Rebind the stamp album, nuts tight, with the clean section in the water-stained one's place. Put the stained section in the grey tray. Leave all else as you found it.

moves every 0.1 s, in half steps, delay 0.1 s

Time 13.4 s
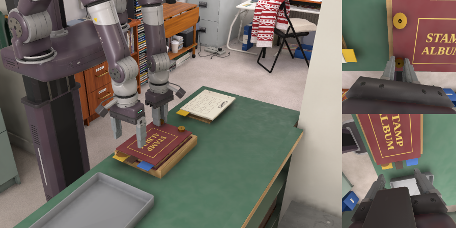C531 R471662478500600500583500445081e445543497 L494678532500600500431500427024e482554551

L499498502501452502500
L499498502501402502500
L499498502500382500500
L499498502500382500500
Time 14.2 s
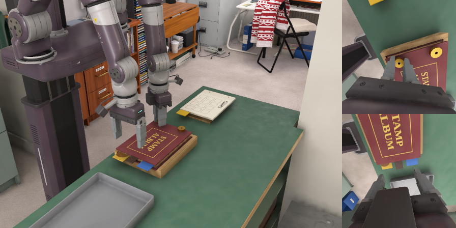C531 R471662478500600500583500445081e445543497 L494678531500600500557500418023e482554551

L499498504500382500500
L499498504500380500500
L499498504501380502500
L497498505499380502500
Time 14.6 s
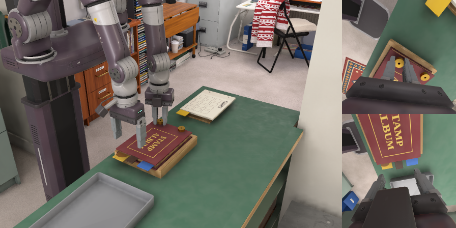C531 R471662478500600500583500445081e445543497 L494678531500600500598500481023e482554551

L497498505498382501500
L497498503501382502500
L497498503501382502500
L497498503499380502500
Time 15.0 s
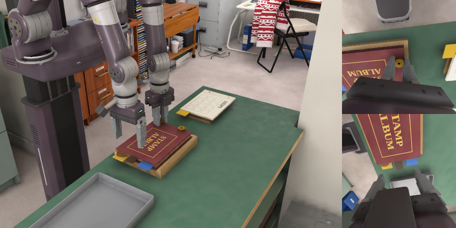C531 R471662478500600500583500445081e445543497 L494678531500600500569500572023e482554551

L497498503498380501500
L497498503498380501500
L496498501499380502500
L498498501498380501500
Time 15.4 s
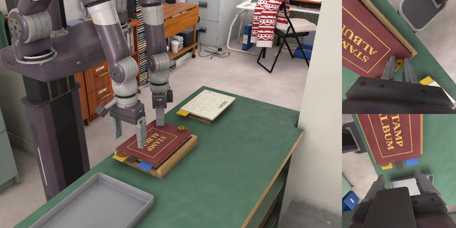C531 R471662478500600500583500445081e445543497 L494678532500600500487500599023e482554551

L498498501498382501500
L498498501498382501500
L498498501498380501500
L498498501498382501500
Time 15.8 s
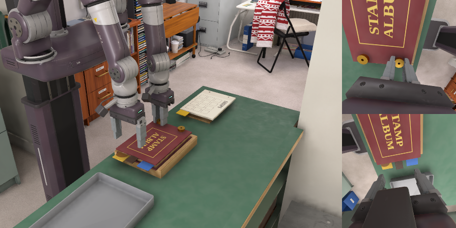C531 R471662478500600500583500445081e445543497 L494678532500600501415500553023e482554551

L498498501498398501500
L500498500498414501500
L500498500498438501500
L500498500498460501515
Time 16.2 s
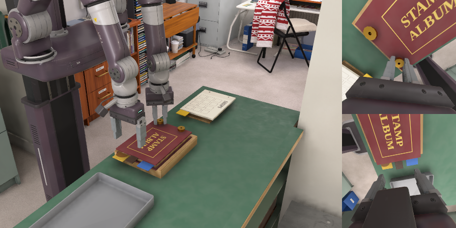C531 R471662478500600500583500445081e445543497 L494678532500600501401500484023e482554551

L500498500498480501500
hold
L498498501500498500500
L499498502499508498500
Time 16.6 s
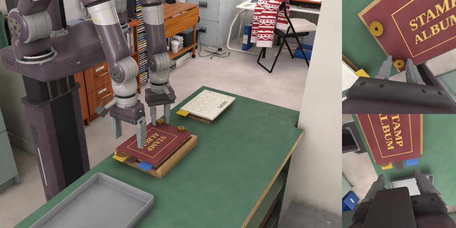C531 R471662478500600500583500445081e445543497 L494677532500600500404500471038e482554551

L499498502499550498500
L499498502500594500500
L499500502502614499500
L499500502500618500500
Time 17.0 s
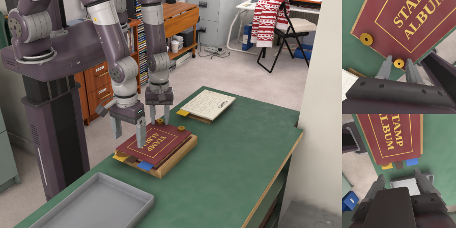C531 R471662478500600500583500445081e445543497 L494677532500600500400500506038e482554551

L498498501500618500500
L499498502499618498500
L499498502499620498500
L499498502500620500500
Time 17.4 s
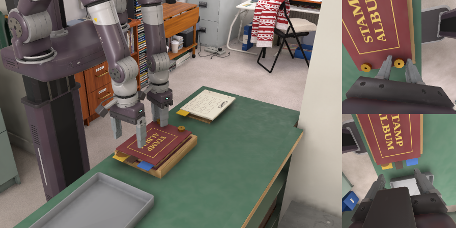C531 R471662478500600500583500445081e445543497 L494678532500600500441500581038e482554551

L501498502502618499500
L501500502502618499500
L498498501500618500500
L498498501500618500500
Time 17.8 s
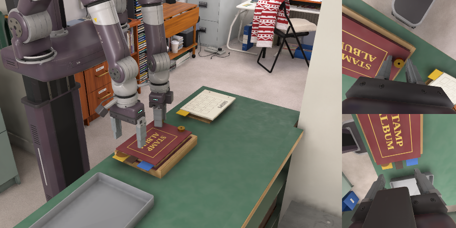C531 R471662478500600500583500445081e445543497 L494678532500600500537500593038e482554551

L499498502499618498500
L499498502499620498500
L499498502500618500500
L499500502502618499500
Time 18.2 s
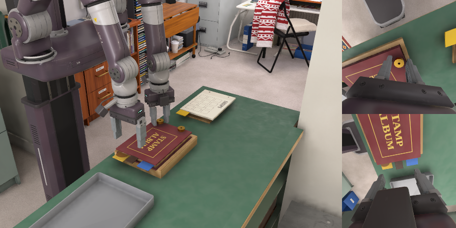C531 R471662478500600500583500445081e445543497 L494677531500600500595500531038e482554551

L499500502499618498500
L499498502499620498500
L499498502500620500500
L499498502502618499500
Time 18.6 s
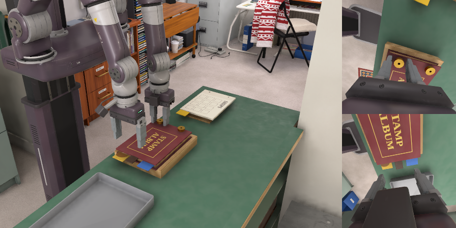C531 R471662478500600500583500445081e445543497 L494677532500600500589500455038e482554552

L501498502499618498500
L500498500499618498500
L499498502499618498500
L499498502500618500500
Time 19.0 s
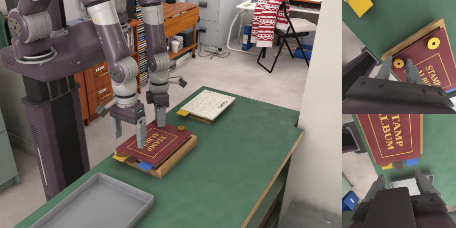C531 R471662478500600500583500445081e445543497 L494677532500600500522500402038e482554552

L499498502500618500500
L501498502499610498462
L501498502499570498500
L499500502500526500500
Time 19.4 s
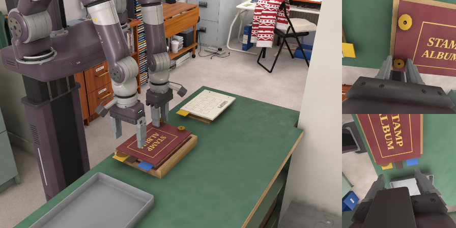C531 R471662478500600500583500445081e445543497 L494677532500600500435500424038e482554552

hold
hold
hold
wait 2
L499498502500450500500
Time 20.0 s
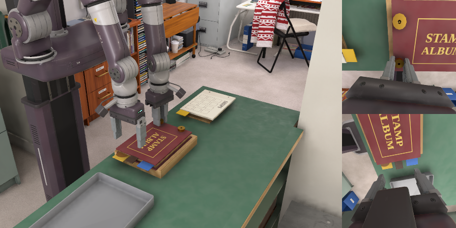C531 R471662478500600500583500445081e445543497 L494678532500600500431500427024e482555552

L499498502500400500500
L498498501500382500500
L498498501498382501500
L498498501498382501500
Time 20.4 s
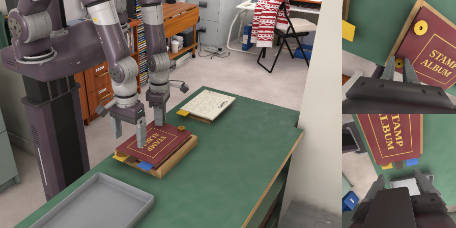C531 R471662478500600500583500445081e445543497 L494678532500600500472500404024e482555552

L498498501499382502500
L498498501499380502500
L498498501500380500500
L498498501500380500500
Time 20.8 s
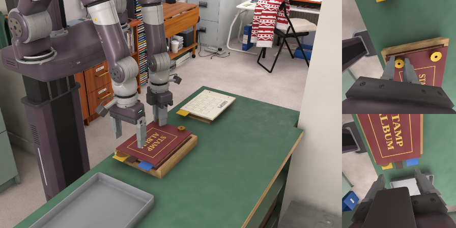C531 R471662478500600500583500445081e445543497 L494678532499600500565500424024e482555552

L498498501498382501500
L499498502498382501500
L499498502499380502500
L499498502499380502500
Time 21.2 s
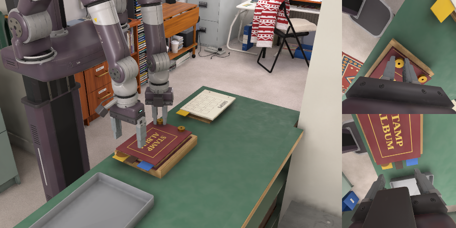C531 R471662478500600500583500445081e445543497 L494678532500600500600500503023e482554552

L499498502499382502500
L499498502499380502500
L499498502498380501500
L498498501498382501500
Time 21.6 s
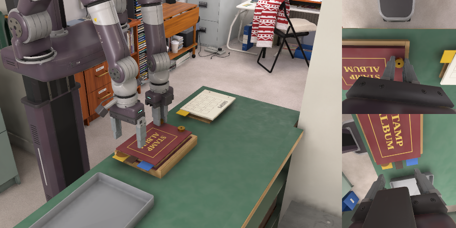C531 R471662478500600500583500445081e445543497 L494677532500600500569500572023e482554552

L498498501498382501500
L498498501498380501500
L498498501498380501500
L498498501498382501500
